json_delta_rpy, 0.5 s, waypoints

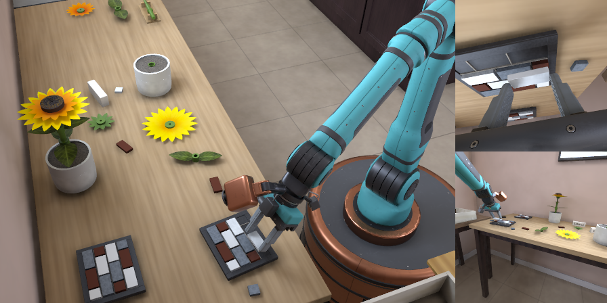R 675 43 62, 56 -8 -82, 13 99 -1, 52. Camera 1146 567 1017, -43 -58 -69, -80 59 0

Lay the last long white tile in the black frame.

{"arm": {"position": {"x": -8.8, "y": 6.3, "z": -15.7}, "rotation": {"roll": 0.0, "pitch": 0.1, "yaw": -1.9}, "grip": 0.46}}
